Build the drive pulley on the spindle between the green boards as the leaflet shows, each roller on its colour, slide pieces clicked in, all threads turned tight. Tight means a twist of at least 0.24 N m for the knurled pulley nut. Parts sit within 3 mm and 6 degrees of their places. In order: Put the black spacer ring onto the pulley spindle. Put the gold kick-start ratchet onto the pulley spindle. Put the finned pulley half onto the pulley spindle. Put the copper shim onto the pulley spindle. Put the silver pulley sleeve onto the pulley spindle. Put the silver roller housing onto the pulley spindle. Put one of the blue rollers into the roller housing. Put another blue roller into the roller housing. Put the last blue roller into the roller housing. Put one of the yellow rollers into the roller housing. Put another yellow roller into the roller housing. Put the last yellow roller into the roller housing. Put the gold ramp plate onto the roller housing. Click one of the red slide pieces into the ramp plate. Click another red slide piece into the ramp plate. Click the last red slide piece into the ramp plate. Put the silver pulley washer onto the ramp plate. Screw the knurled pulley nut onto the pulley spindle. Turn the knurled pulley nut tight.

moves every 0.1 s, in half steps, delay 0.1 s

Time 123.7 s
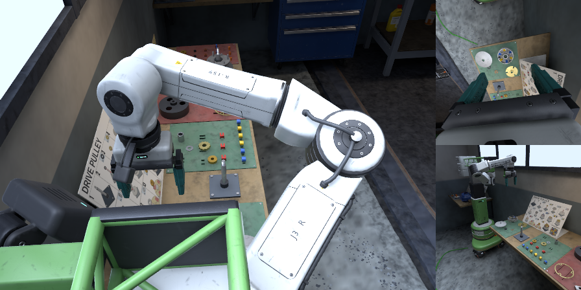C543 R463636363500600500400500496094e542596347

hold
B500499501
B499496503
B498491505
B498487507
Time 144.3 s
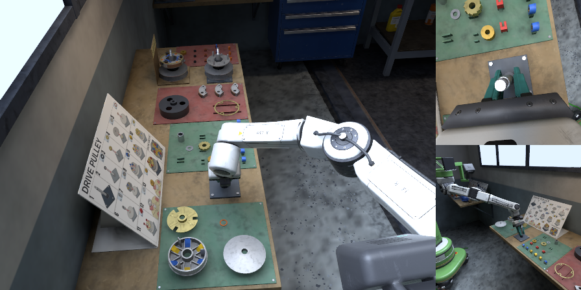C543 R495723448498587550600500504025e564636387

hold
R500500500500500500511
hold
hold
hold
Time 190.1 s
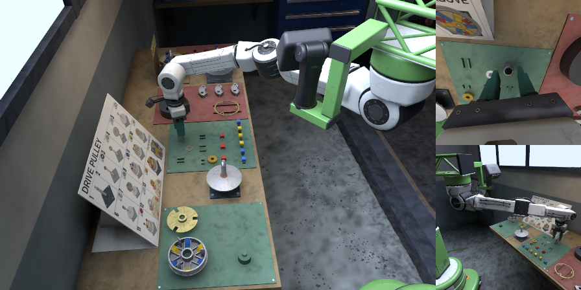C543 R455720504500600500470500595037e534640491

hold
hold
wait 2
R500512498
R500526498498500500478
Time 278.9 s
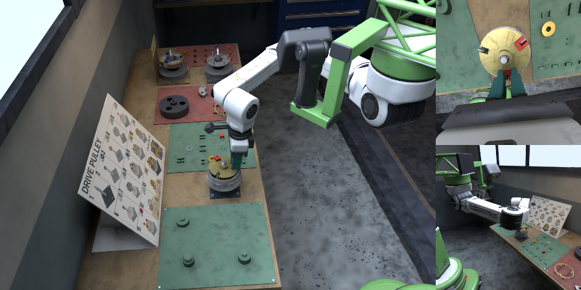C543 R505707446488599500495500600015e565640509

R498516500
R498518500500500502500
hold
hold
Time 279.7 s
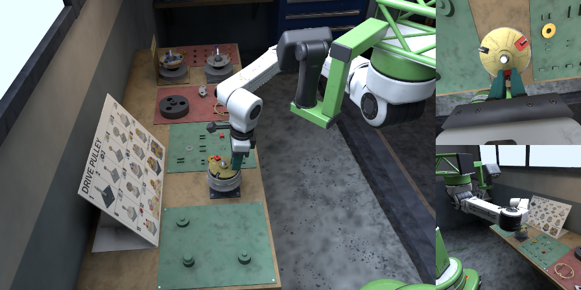C543 R505707447491600499494500600015e564639509

R498492500502500480500
hold
R500498500500500500500
hold
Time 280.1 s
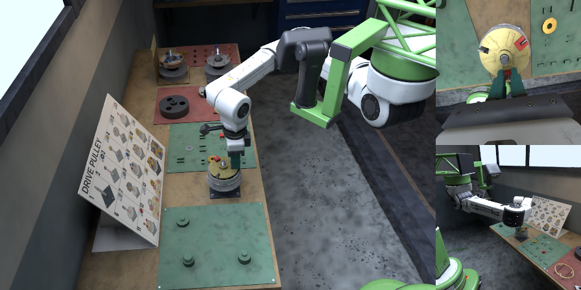C543 R505706447500600500494500600015e559638507

R500498500500500500510
R500498500500500500509
hold
hold
hold
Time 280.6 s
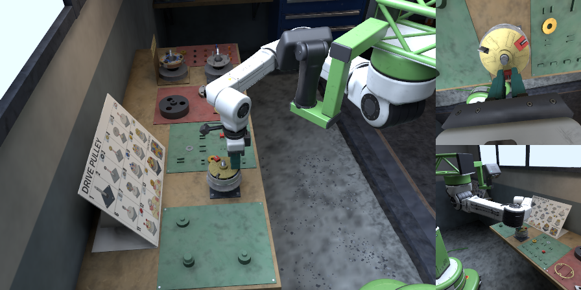C543 R505706447500600500494500600025e560638507

hold
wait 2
R500486500
R500472504500502500500
R498468520500516500500
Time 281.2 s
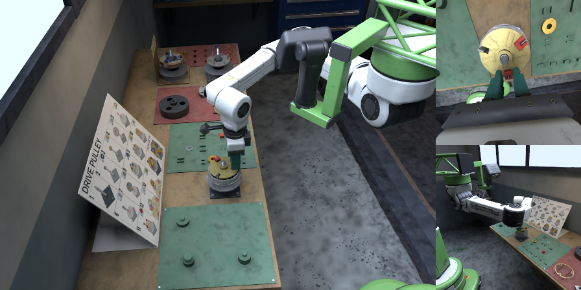C543 R504704447500600500494500600024e560636508

R493472541500532500500
R487488569500552500500
R485502593500570500504
R484512609500582500500e553518516
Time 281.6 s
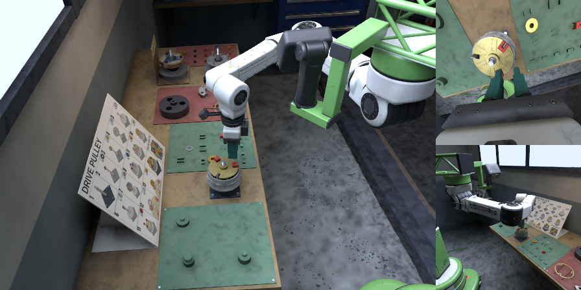C543 R503700455500600500516500599024e565634510

R483514616500588500500e547518513
R481516616500588500500
R480518614500586500500
R482528610502582500500
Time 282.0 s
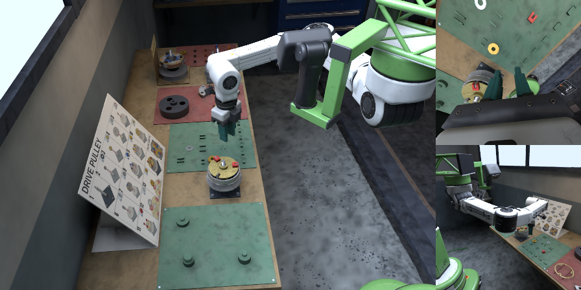C543 R498703482500600499576500564028e575638513

R484540602502578500500
R486550585502566500500
R489558567502550502500
R493562543502532502500
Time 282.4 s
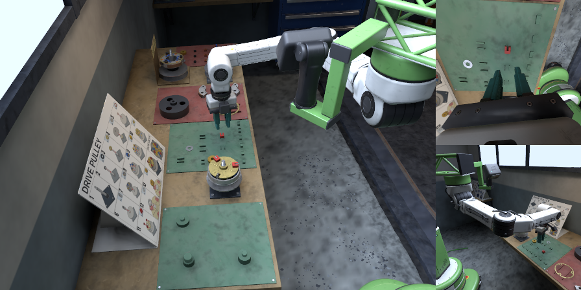C543 R495712502501600500599500517028e576644512

R496558524500518500500
R497544510500508500500
R498526502
R500512498
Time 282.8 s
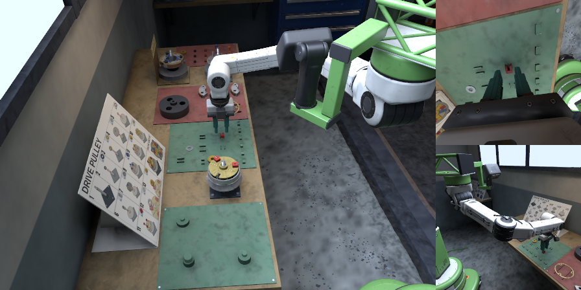C543 R494723507500600499600500504028e575649511

hold
hold
hold
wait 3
R502508502
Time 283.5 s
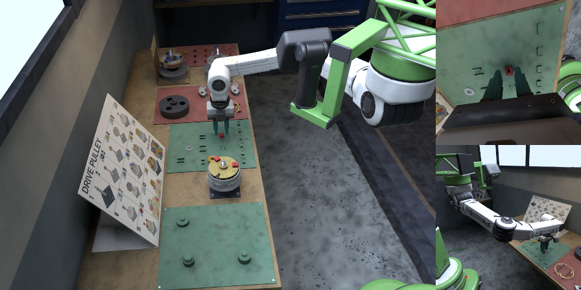C543 R494724507500600500600500504028e575649511

R502518502502500500480
R502520502
R502516498
hold
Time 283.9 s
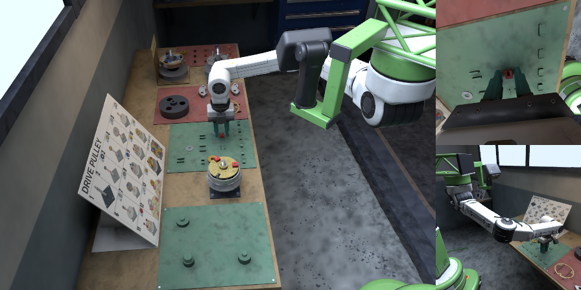C543 R494728507500600501600500504019e575651511

R500502500
hold
hold
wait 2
R500482498
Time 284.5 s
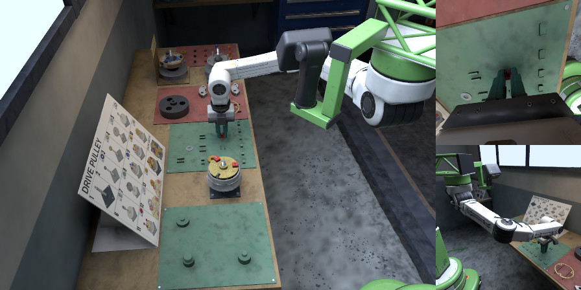C543 R494728507500600501600500504015e575651511

R500462494500494500500
R498434476500474500500
R499418454500452500500
R497420430500426500500
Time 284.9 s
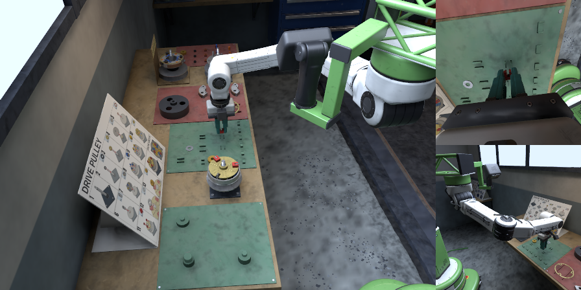C543 R494716502500600501597500522015e575644512

R496434414498406498500e482470499
R495452404498398498500e474476496
R495464404500396500500e469476494
R495472404500396500500e463480491
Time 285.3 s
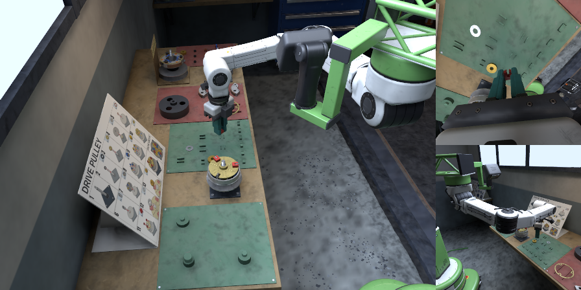C543 R493706486500600500566500575015e572639512

R495474404500396498500e457488487
R495472404500396498500e457484487
R495474404498396500500
R495472406498396500500
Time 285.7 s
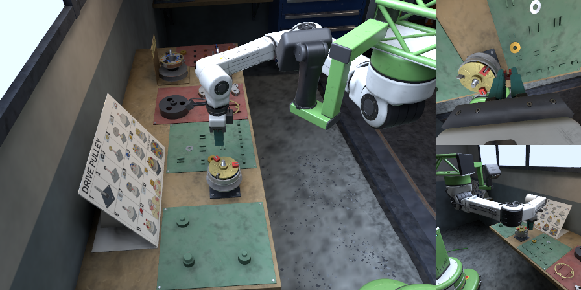C543 R492699463500600500485499599015e561634508

R495474406500398500500
R495482410500402500500
R496494418500410498500
R497512436500430500500
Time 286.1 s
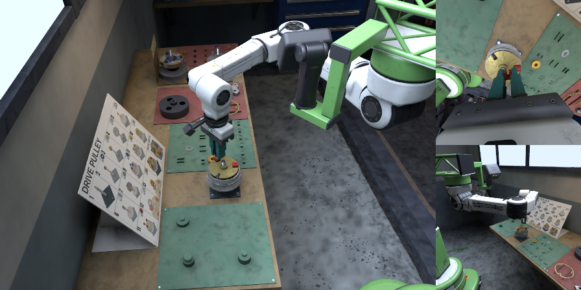C543 R491696444500600501424500565015e549631502

R499528454500450500500
R498532476498472500500
R499526490
R500516498
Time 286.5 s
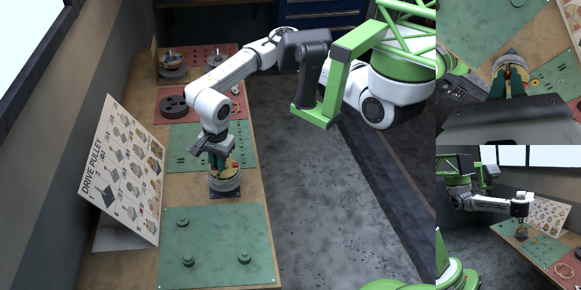C543 R491702438500600500411500545015e545634500

hold
hold
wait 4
R498498500502502500500
R496500500502504500500
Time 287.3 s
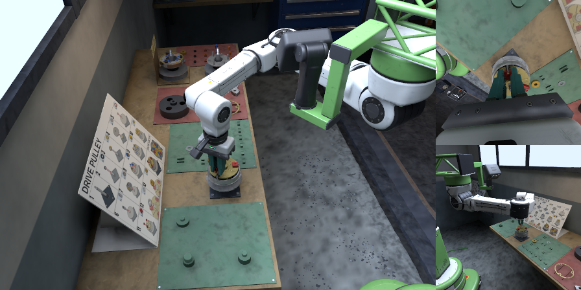C543 R491702437500600500411500545015e545635500

R498504500
R500510500
R500512500
R500510500
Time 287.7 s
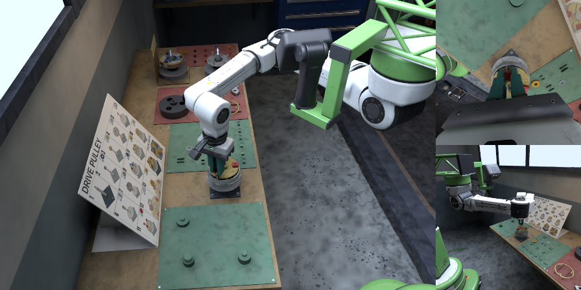C543 R491703438500600501412500547015e544635499

R500510502
R502514502
R502516502502500498500
R502520502506500496500
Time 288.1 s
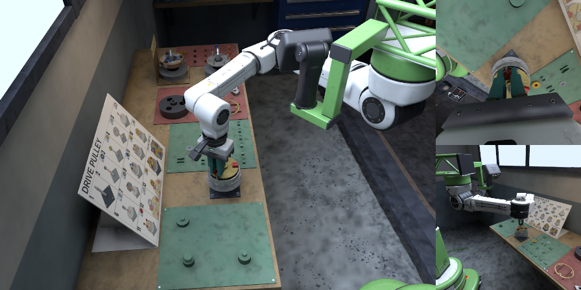C543 R491704437500600500412500547015e544636499

R500524502514500493500
R500528502519500491500
R500526502515500491500
R500516500510500495500
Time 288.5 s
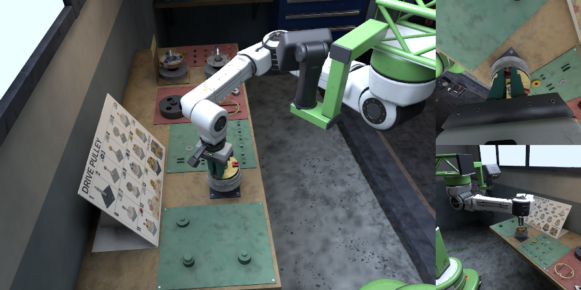C543 R491707438505599510412500547015e538634495

R500520500506500498500
R500522500
hold
hold
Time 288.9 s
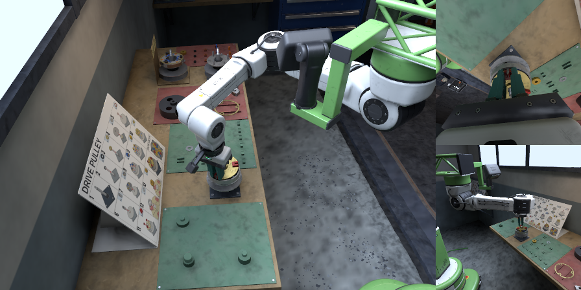C543 R491708438507599514412500547015e536634493

hold
hold
hold
R500508500496498502500
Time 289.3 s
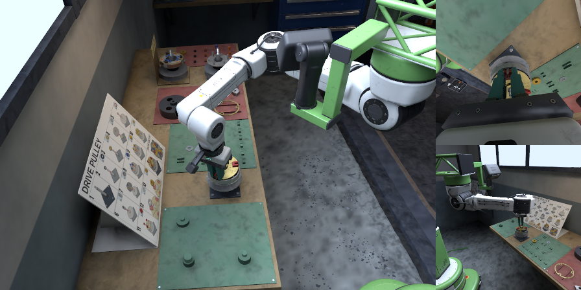C543 R491708438507599514412500547015e536634493

R500500498492496505500
R500494498483496509500
R500490498477496512500
R500492500483498509500
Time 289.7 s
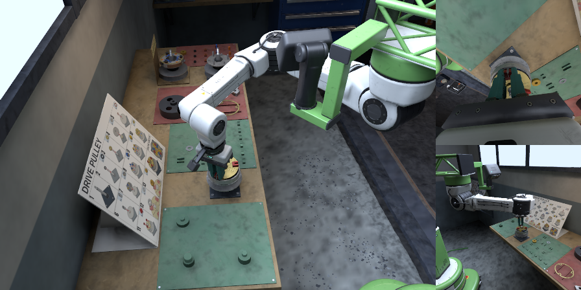C543 R491707438503600506411500546015e542636498

hold
hold
R500498500500500500510
R500498500500500500509
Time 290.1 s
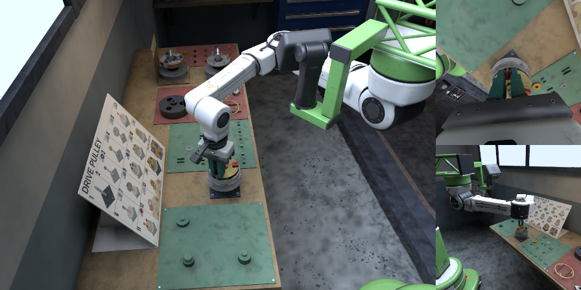C543 R491706437500600501411500545015e544637499

hold
hold
hold
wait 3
R500484500
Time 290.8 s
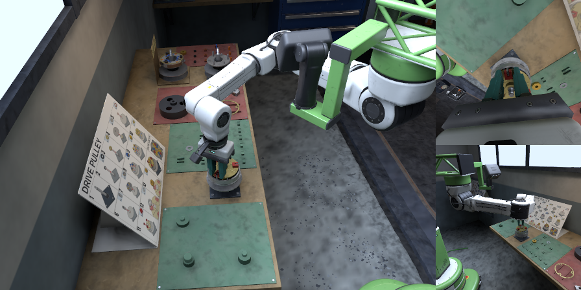C543 R491706438500600501411500545024e544636499

R498468502500496500500
R491454517500486500500e507482510
R483452537500470500500
R469470565500448500500
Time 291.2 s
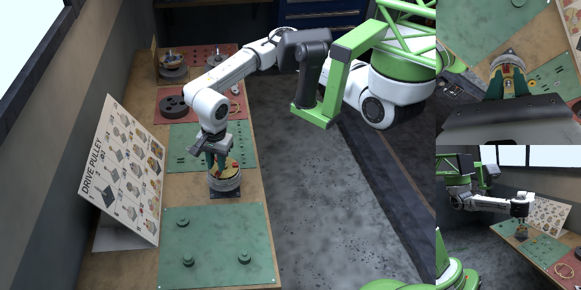C543 R490699440500600501408500538024e545634500

R458492585500430500500
R453512600500422500500
R452524604500418500518
R452532606500414500500
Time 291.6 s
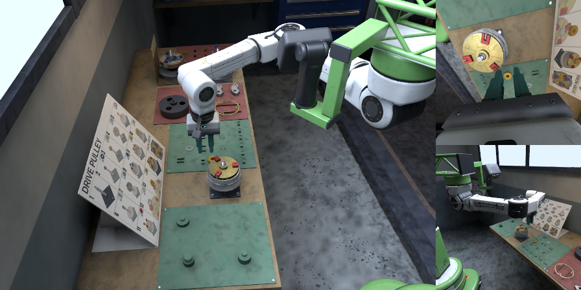C543 R481698458500600500401500489024e549632502

R450534604500414500500
R451540600500418500500
R455550594502424500500
R462560581502434502500
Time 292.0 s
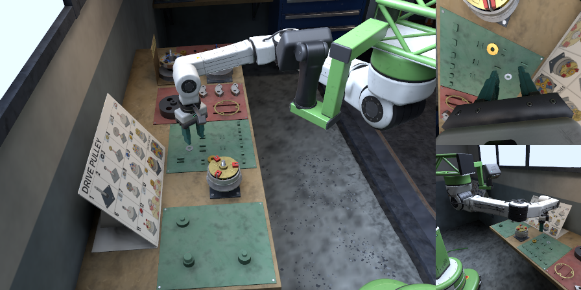C543 R469708482501600500429500430042e548638501

R469568565500446502500
R479570544500462502500
R488564525502478500500
R493548509502490502500
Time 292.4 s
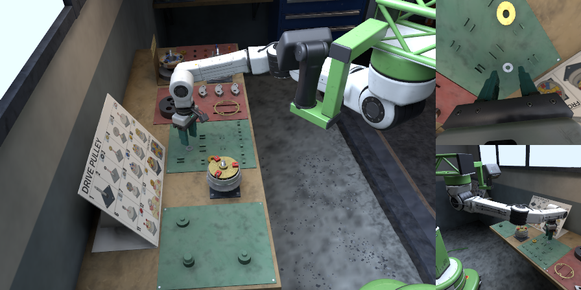C543 R464722493501600500452500412042e544646498

R498532502
R500514500
hold
hold
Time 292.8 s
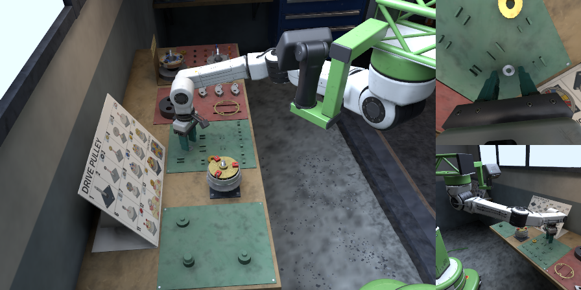C543 R464726493500600500453500412042e544648497

hold
hold
R500500500
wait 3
R502510500
R502520500500498498500
R502522500
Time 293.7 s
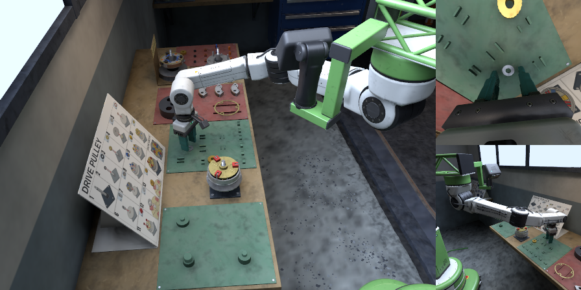C543 R464728493500600500453500412042e544649497

R500516498
R500510500
hold
R500502500500500500477
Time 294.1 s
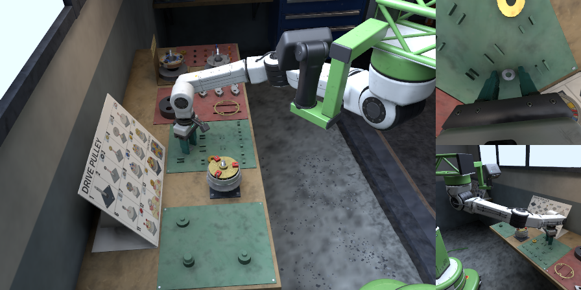C543 R464730493500600500454500411042e543650496

hold
hold
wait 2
R502502502500502500500
hold
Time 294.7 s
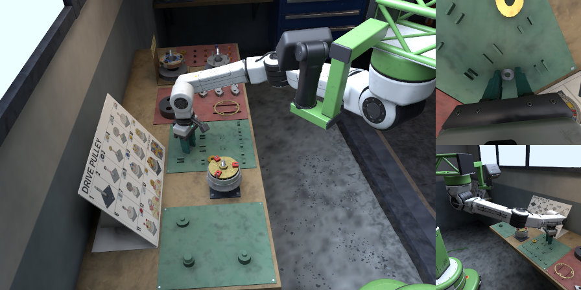C543 R464730493500600500454500411026e543651496

hold
R500502500500500500492
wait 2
R502488498
R505470492
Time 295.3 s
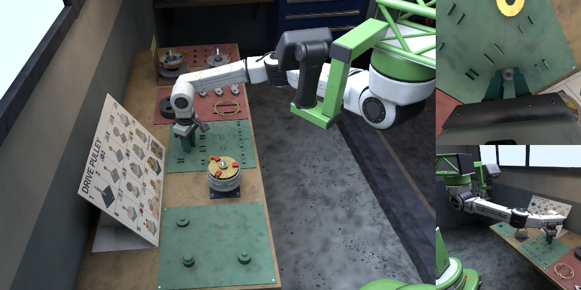C543 R464730493500600500454500411025e544650497

R518444473
R532428449
R547424432
R554428420e532464524
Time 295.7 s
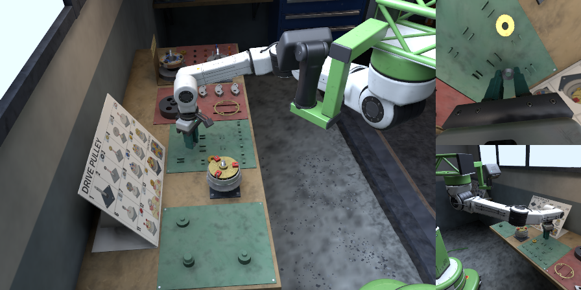C543 R470717484499600500454500411025e549642502

R558430413
R558430411
R558430413
R558432413
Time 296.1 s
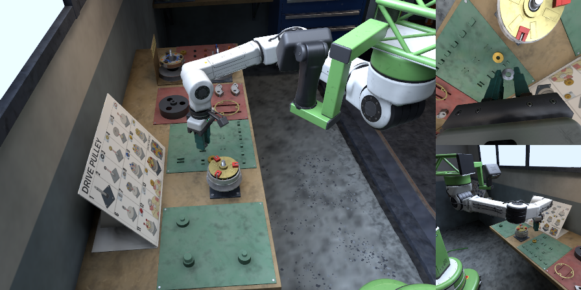C543 R482702466499600500454500411025e554634505

R554436418
R551444426
R542458439
R532472451
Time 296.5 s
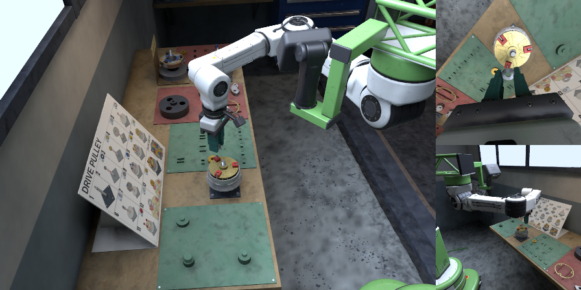C543 R493691450500600500454500411025e554627505

R520492468
R509506485
R504510494
hold
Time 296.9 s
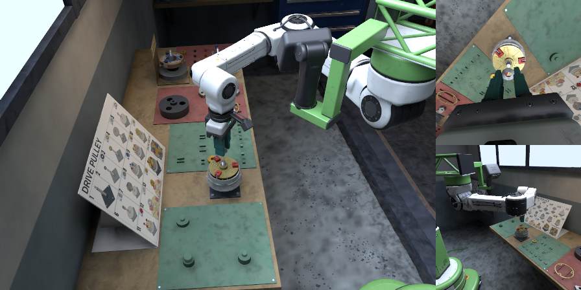C543 R495690446500600500454500411025e554626505

R500500500
hold
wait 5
R500510500
R500524500
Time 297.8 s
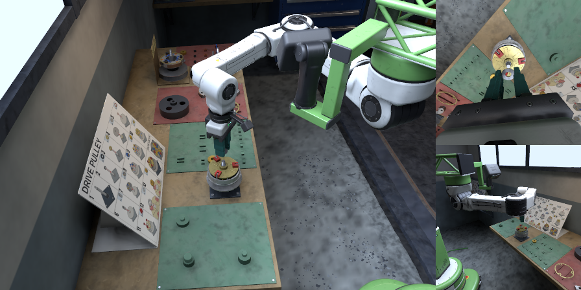C543 R495691446500600500454500411025e553627505

R500536498
R500538498
R500534500
R502526500
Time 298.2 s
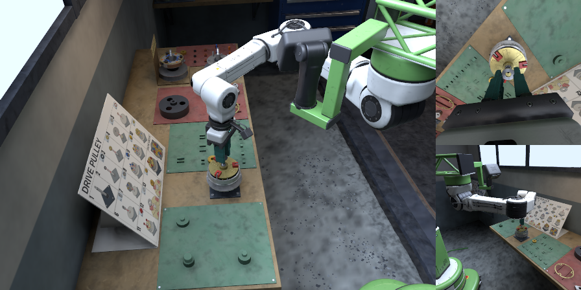C543 R495699446500600500454500411025e553631504

R502522500
R500520500
R500518500
R500514500
